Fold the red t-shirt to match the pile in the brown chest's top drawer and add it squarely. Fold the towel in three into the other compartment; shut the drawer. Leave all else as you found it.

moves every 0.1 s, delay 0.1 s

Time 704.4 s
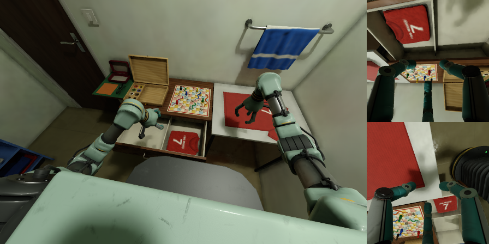C555 R587641354500600500421500439055t500464646i531518647m469518647e595599286 L462640345520589540404526489056t500536647i531482647m469482647e404621281 E510555

R501494503500490500500 L511494516496521506500e510488530
R501494503500490500500 L511494515497522506500e511487529
R501494503501490500500 L511494515497522506500e512487528
R501494503501491500500 L511494516497522506500
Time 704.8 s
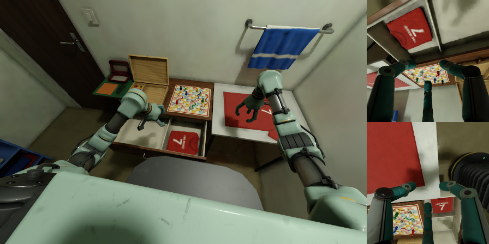C555 R587639355500600500428500431055t500464646i531518647m469518647e594598287 L465639350522592531403520510056t500536647i531482647m469482647e406617289 E510555

R501494503500491500500 L511495516497522506500
R501494503500491500500 L512494516497523506500
R501494503500490500500 L512494515498523506500
R501494502500490500500 L511494515498524506500
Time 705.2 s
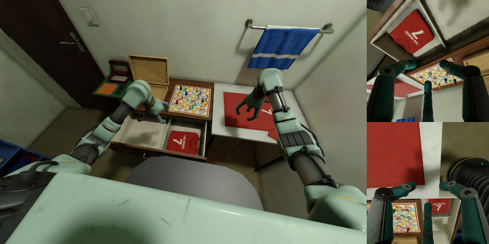C555 R588638357500600500435500424055t500464646i531518647m469518647e594597288 L469638355523595523407515533056t500536647i531482647m469482647e410612297 E510555

R501494502500490500500 L511494515499524506500e521489523
R501494502500491500500 L511494516499524506500
R501494503500491500500 L512495515499524506500
R501494503501491500500 L512495515499524506500
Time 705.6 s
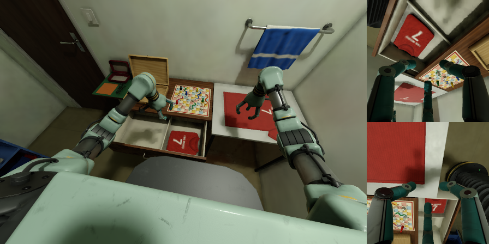C555 R588637358500600500443500418055t500464646i531518647m469518647e593596290 L472636360522596516417510555056t500536647i531482647m469482647e415609304 E510555

R501494503501490500500 L512494515499524506500
R501494502500490500500 L511494516499524505500
R500494502500490500500 L511494515500524505500
R500494502500491500500 L511494515500525505500e529489517
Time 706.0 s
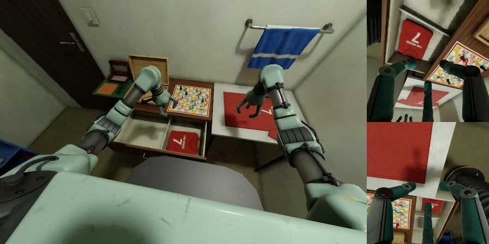C555 R588636359500600500452500412055t500464646i531518647m469518647e593594291 L476635365519598509434506575056t500536647i531482647m469482647e422604310 E510555

R500494503500491500500 L511494515500525506500
R501493503500491500500 L512494515500525506500
R501493503500490500500 L512495515500525506500
R501494502500490500500 L512495515500525506500
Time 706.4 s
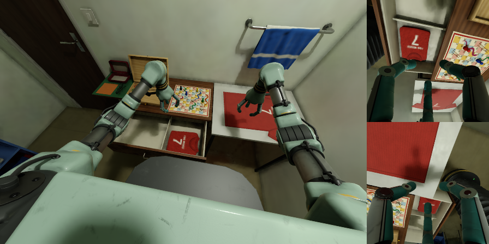C555 R589634361500600500461500408055t500464646i531518647m469518647e592593292 L479634370515599504456503590056t500536647i531482647m469482647e430601315 E510555

R500494502500490500500 L512494515501525506500
R500494502500491500500 L512494514501525506500
R500493503501491500500 L511494514501525506500
R500493503501491500500e492496507 L511494514501525506500
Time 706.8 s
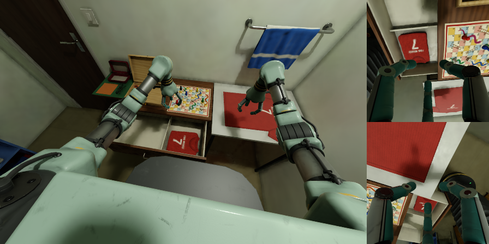C555 R589633362500600500470500404055t500464646i531518647m469518647e591591293 L483633374509600501481501598056t500536647i531482647m469482647e438596319 E510555

R501494503501490500500 L511494514500525507500
R500494502500490500500 L511494515501525507500
R501494502500491500500 L511494513501524506500
R500495501500493500500 L508495509501518505500
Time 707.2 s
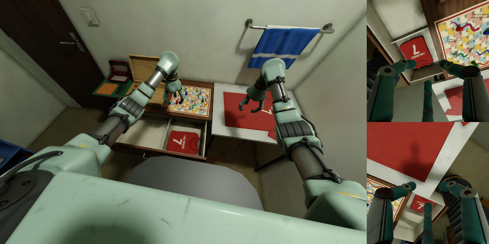C555 R589632363500600500480500402055t500464646i531518647m469518647e590590294 L486632379502600500507500600056t500536647i531482647m469482647e447591322 E510555

hold
hold
hold
hold
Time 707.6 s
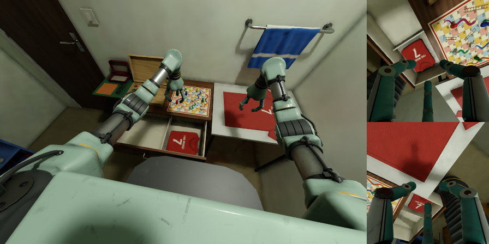C555 R589632364500600500484500401055t500464646i531518647m469518647e590590295 L487632381499600500516500599056t500536647i531482647m469482647e450589323 E510555

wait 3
R499497496
R498496495
L499498497
hold
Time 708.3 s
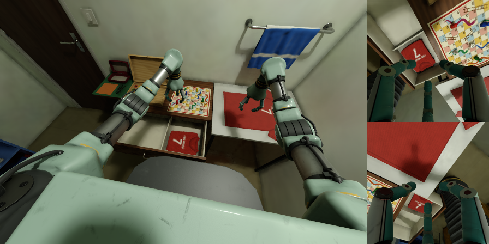C555 R589631364500600500484500401055t500464646i531518647m469518647e590590294 L487632381500600500516500599056t500536647i531482647m469482647e450589323 E510555

R499497497
hold
hold
B500498500
B502493500
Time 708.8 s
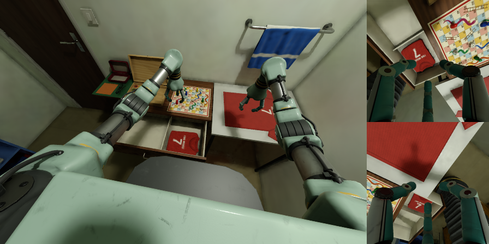C555 R589631363500600500484500401055t500464646i531518647m469518647e591590294 L487632381500600500516500599056t500536647i531482647m469482647e450589323 E510555

B504484500
B506474501
L505498498500500500500 B508464501
B510456501
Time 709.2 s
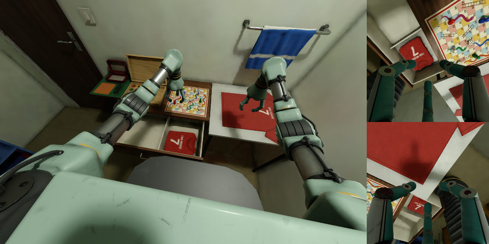C555 R590631363500600500484500401055t500464646i531518647m469518647e592590294 L488632381500600500516500599056t500536647i531482647m469482647e452589323 E510555

B511449501
B512444501
B514439501
B515436502
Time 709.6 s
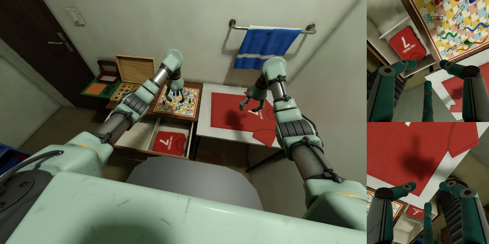C555 R589631363500600500484500401055t500464646i531518647m469518647e591590295 L487632381500600500516500599056t500536647i531482647m469482647e450589323 E510555

B515434502
B515433501
B515434501
B514437502
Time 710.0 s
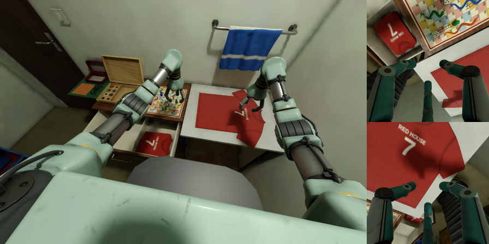C555 R589631363500600500484500401055t500464646i531518647m469518647e590590294 L487632381500600500516500599056t500536647i531482647m469482647e449589323 E510555

B513441502
B512446501
B511452501
B509459501
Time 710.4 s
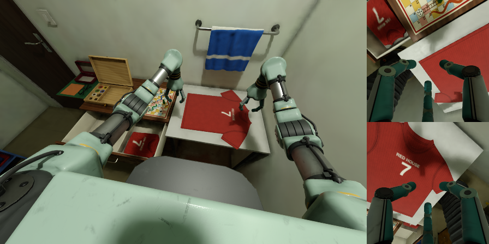C555 R589631363499600500484500401055t500464646i531518647m469518647e589590294 L486632381500600500516500599056t500536647i531482647m469482647e448589323 E510555

B507468501
B505477500
B503487500
hold
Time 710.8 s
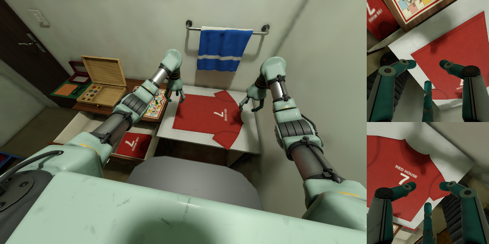C555 R588631363499600500484500401055t500464646i531518647m469518647e588590294 L486632381500600500516500599056t500536647i531482647m469482647e447589323 E510555

hold
hold
hold
hold
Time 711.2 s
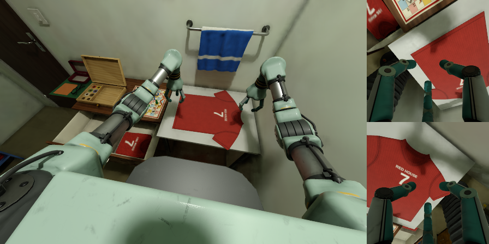C555 R589631363500600500484500401055t500464646i531518647m469518647e591590294 L487632381500600500516500599056t500536647i531482647m469482647e450589323 E510555

hold
hold
hold
hold
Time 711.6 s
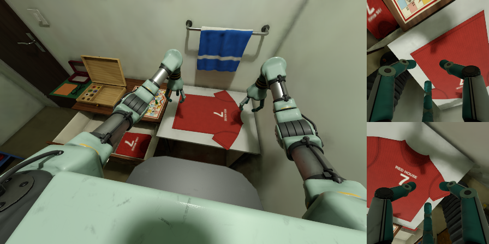C555 R589631363500600500484500401055t500464646i531518647m469518647e590590294 L487632381500600500516500599056t500536647i531482647m469482647e449589323 E510555

hold
E488495
E466487
E448480
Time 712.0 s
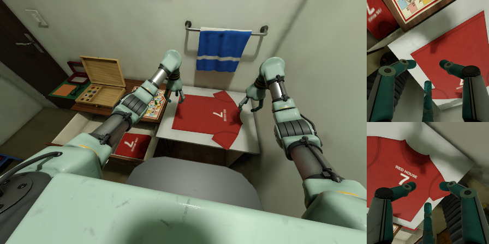C554 R584631367500600500488500401055t500464646i531518647m469518647e588591298 L481632380500600500512500599056t500536647i531482647m469482647e446590320 E508554

E447480
hold
hold
hold
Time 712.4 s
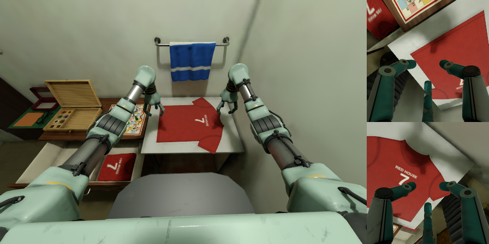C551 R558633379500600500506500400055t500464646i531518647m469518647e574592312 L454634374500600500494500600056t500536647i531482647m469482647e430591309 E497550

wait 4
R500499497 L500499497
R500505497e497505502 L500505497e503505502
R500514497e497514502 L500515497e503514502
R499524498e496523502 L500524498e504523501
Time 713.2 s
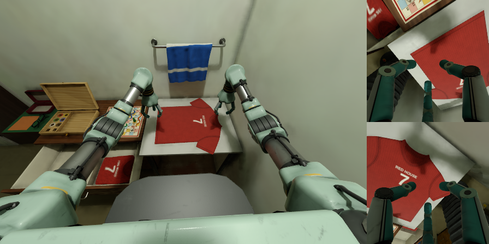C550 R557633379500600500507500400055t500464646i531518647m469518647e573593312 L453634373500600500494500600056t500536647i531482647m469482647e430592308 E497550

R499529498e496528502 L499530498e504528501
R499529498e496528502 L499528499e503528502
R500522498e497524503 L499522498e502524502
hold
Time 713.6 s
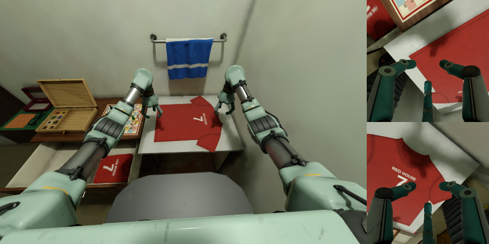C550 R557634379500600500507500400055t500464646i531518647m469518647e573594312 L453635373500600500494500600056t500536647i531482647m469482647e430593308 E497550

L500504497
hold
R499498497 L500499497
hold
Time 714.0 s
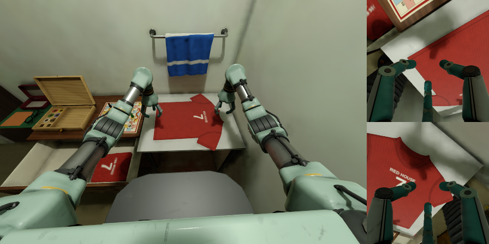C550 R557633379500600500507500400055t500464646i531518647m469518647e573592312 L453633373500600500494500600056t500536647i531482647m469482647e430591308 E497550

hold
hold
R497509495 L502509496
R495520493 L504519493
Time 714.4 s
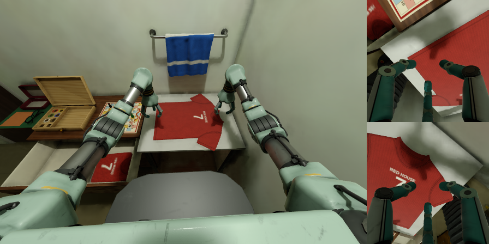C550 R556633379500600500507500400055t500464646i531518647m469518647e573592312 L453634373500600500494500600056t500536647i531482647m469482647e430591308 E497550

R493529491500501500500 L507528491500501500500
R492533490 L507531490
R492533490 L508532490
R492534490500501500500 L507533490500501500500
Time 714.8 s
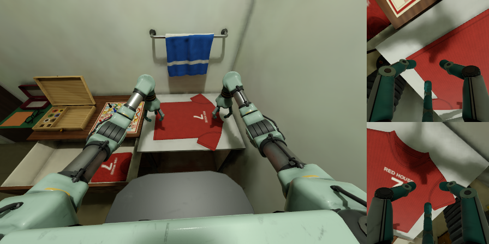C550 R554643377500600500506500400055t500464646i531518647m469518647e572598309 L456643371500600500495500600056t500536647i531482647m469482647e431597306 E497550

R492534490 L508533490
R493533491500501499500 L507532490
R495528493 L505527492
R497522495 L503522494
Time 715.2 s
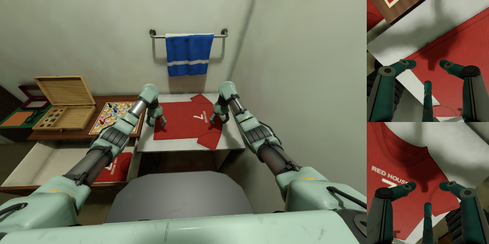C550 R552654375500600500505500400055t500464646i531518647m469518647e571603307 L458654369500600500495500600056t500536647i531482647m469482647e432601303 E497550

R498517497 L501517497
R499515497 L500515498
R499514498 L500514498
R500514498 L500514498
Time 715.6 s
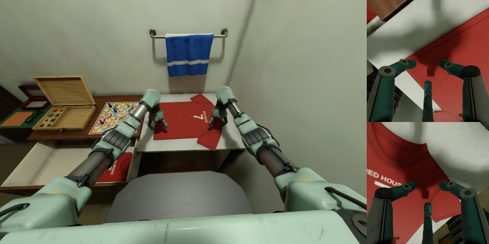C550 R552659374500600500505500400055t500464646i531518647m469518647e570604306 L458659369500600500495500600056t500536647i531482647m469482647e433603302 E497550

R500514498 L500514498
R500513498 L500513498
L499509498
hold
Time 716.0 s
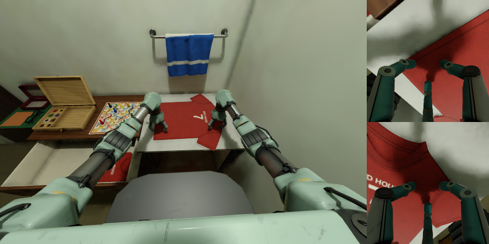C550 R552664374500600500505500400055t500464646i531518647m469518647e569605305 L458664368500600500495500600056t500536647i531482647m469482647e434604302 E497550

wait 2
R500499498
L500498498
hold
L500499498
R499501498 L500501498
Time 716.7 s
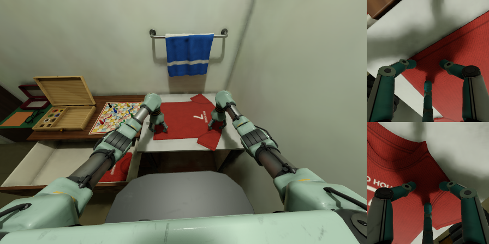C550 R552665374500600500505500400055t500464646i531518647m469518647e569605305 L458664368500600500495500600056t500536647i531482647m469482647e434604302 E497550

R499504498 L500505498
R499508498 L500507498
R500509498 L500508498
R500507498 L500507498
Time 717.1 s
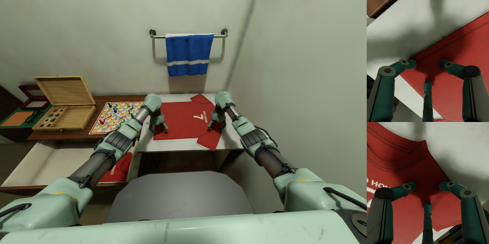C550 R552667374500600500505500400055t500464646i531518647m469518647e568605305 L458667368500600500495500600056t500536647i531482647m469482647e435604302 E497550

R500505498 L499506498
R499504498 L499504498
R499504498 L500503498
R500504498 L500503498
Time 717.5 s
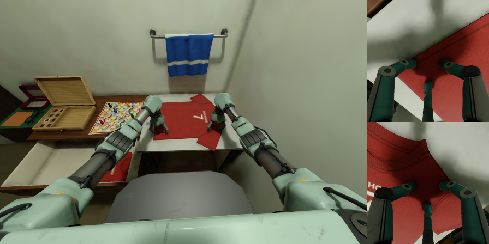C550 R552668375500600500505500400055t500464646i531518647m470518647e568605306 L458668369500600500495500600056t500536647i531482647m469482647e435604302 E497550

R500503498
R500502498m499501500
Ri501501500 Lm500499500
Rm499501500 L500502498i501500500
L499501498
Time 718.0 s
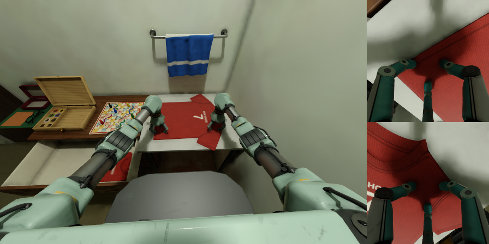C550 R552669375500600500505500400055t500464646i531518646m469518646e568605306 L458668369500600500495500600056t500536647i531482646m469482646e436604302 E497550

Rt500500501m498501501 Li501501500
R500501498
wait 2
Rt500505500i497498501m502498501 Lt500496500i497502501m503502501
R499502498t500506500m503497501 L500501498t500495500m504502500
Ri496497500m504497500 L501502498t500495500i496502500m504503500
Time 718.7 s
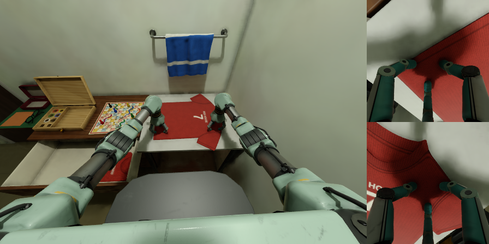C550 R552668375500600500505500400051t500468647i529517647m470518647e568605306 L458668369500600500495500600052t500533647i530483647m471483647e435604302 E497550

R498502498t500506500i495497500m505497500 L502502498t500495500i495503500m504503500
R498502497t500506500i495497500 Lt500495500m504503500
R498502497t500506500i496497500m504497500 L502501498t500495500i496502500m504503500
R498502497t500506500i496497500m504497500 L502501498t500495500i496502500m504503500
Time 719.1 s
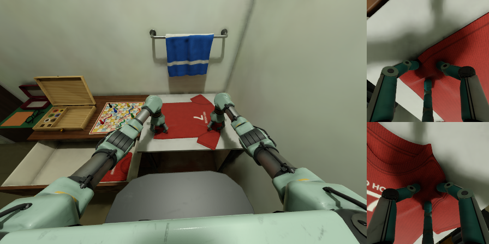C550 R551668375500600500505500400039t500475647i524514647m474515647e568605306 L459668369500600500495500600041t500527647i525486646m474485646e436604303 E497550

R498502497t500506500i496498500m504497500 L502501497t500495500i496502500m504502500
R497502497t500506500i496498500m504497500 L502501497t500495500i496502500m504502500
Rt500506500i496498500m504497500 L502502497t500495500i496502500m504502500
R497502497t500505500i496498500m504498500 L502502498t500495500m504502500
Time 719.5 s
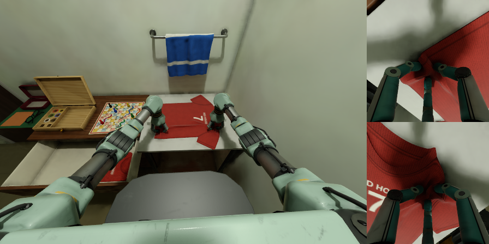C550 R551668375500600500505500400028t500482647i520511646m478513646e567605306 L460668369500600500495500600031t500521647i520488646m478487647e436604302 E497550

Rt500505500i496498500m504498500 L502502498t500495500i497502500m504503500
R498502498t500505500i496498500m504498500 L502501498t500495500i497502500m504503500
R498502498t500505500i496498500m504497500 Lt500495500i497502500m504503500
R498502498t500505500i496498500m504497500 L502502498t500496500i497501501m504502500
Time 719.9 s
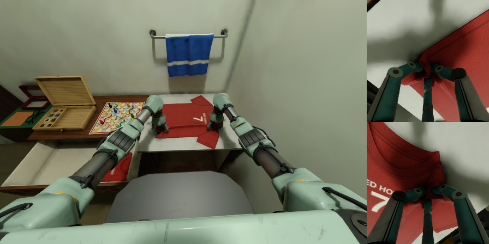C550 R550668375500600500505500400018t500489647i516509646m482511647e567605306 L460668369500600500495500600021t500514646i517491646m482489646e437604303 E497550

R498502497t500505500i496498500m504497500 Lt500496500i497501501m504502500
R498502497t500505500i496498500m504497500 L502501498t500496500i496502500m504502500
R498502497t500505500i496498500m504497500 Lt500496500i496502500m504503500
R498502497t500505500i496497500m505497500 L501502498t500495500i496502500m504503500
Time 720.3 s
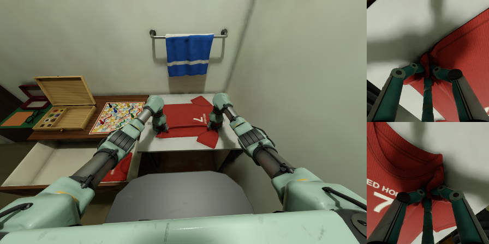C550 R549668375500600500505500400010t500494647i513508647m485509647e566605306 L461668369500600500495500600012t500510647i513493646m485491647e437604303 E497550

R497502497t500501500i495497500m505497500 L501502498t500495500i496502500m504503500
Rt500500499i499498499m506497499 L501502498t500495500i496502500m505503500
Rt500515491i483489489m517490489 L501502497t500494500i495503500m505503500
Rt500528482i469482475m530482476 Lt500499499i499501499m506504499
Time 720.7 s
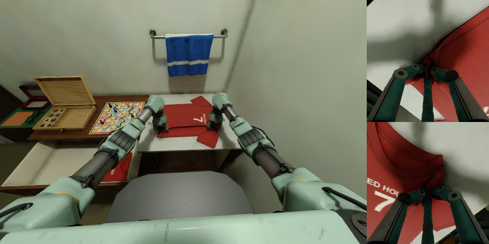C550 R549668375500600500505500400006t500494647i511507647m488507647e566605307 L462668370500600500495500600008t500507648i512493648m487492648e438603303 E497550

Rt500536472i461477461m538478462 Lt500485491i483511489m518511489
R500501498t500534473m537478464 Lt500472481i468519474m532519474
Ri462476462 L499502497t500464472i460524460m540524460
R500502497 L499501497
Li461524462m539524461
L499502497
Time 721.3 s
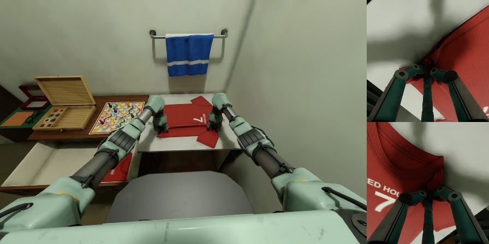C550 R548668375500600500505500400004t500496646i510508646m490508646e566605306 L462668369500600500495500600004t500505647i510493646m490493647e438604303 E497550

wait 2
R500499497 L499499498
R500496496 L499496498
R501493496 L499494498
R501490496 L499491499
R501488496 L499489499
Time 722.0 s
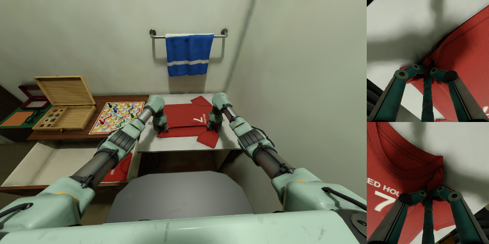C550 R549667374500600500505500400003t500496646i510508646m490508646e567606305 L462667369500600500495500600004t500505647i510493646m489493647e437604302 E497550

R500488496500500501500 L499488499
R500488496 L499488499
R499487496 L499488499
R498482496503500500500 L498483498504501500500
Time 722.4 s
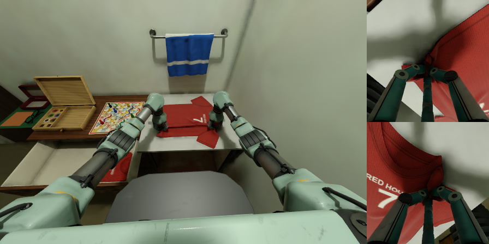C550 R548664373500600500505500400003t500496646i510508646m490508646e568606305 L462664369500600500495500600004t500505647i510493646m489493647e437603303 E497550

R497476495507500500500 L497477496508501501500
R496471494511500500500 L496472494511500501500
R496469493512500501500 L496469493512500501500
R495468493513500501500 L495468493513500500500
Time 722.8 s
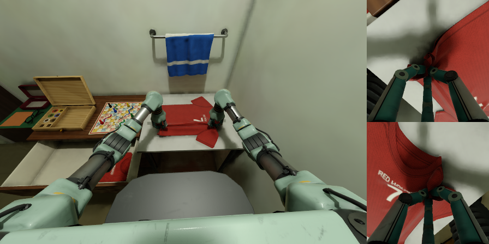C550 R547657372499600509505509401003t500496647i510508646m490508646e572609301 L461657369499600509496491599004t500506647i510493646m489493647e431606299 E497550

R496468494513500501500 L495468494513500500500
R495468495513500501500 L495469494513500500500
R496469495513500500500 L495469495513500500500
R495469495513500500500 L495469494513500501500
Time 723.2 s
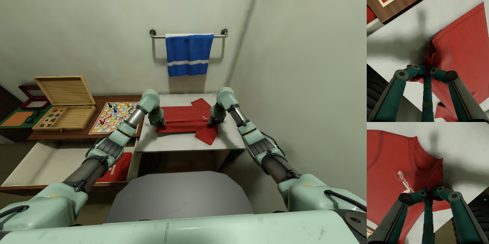C550 R546648372499597523504523403003t500496647i510508646m490508646e577611298 L459648368499597523496477597004t500506647i510493646m489493647e425609296 E497550

R495468495513500500500e506505493 L495468494513500501500
R495468495513500501500 L495468494513500501500
R495469494513500501500 L495468495513500500500
R496469495513500501500 L495469495513500500500
